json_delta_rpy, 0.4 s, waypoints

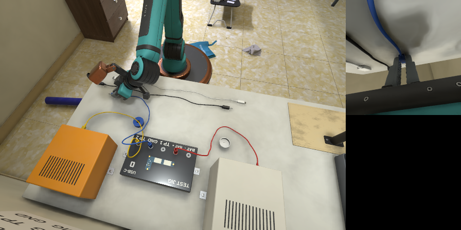R 627 -128 16, 8 -72 -69, 99 12 0, 11. Camera 998 235 607, -48 -13 -87, -25 97 -1

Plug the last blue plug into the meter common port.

{"arm": {"position": {"x": 25.0, "y": -3.1, "z": 108.6}, "rotation": {"roll": 0.2, "pitch": -0.4, "yaw": 24.7}, "grip": 0.00}}
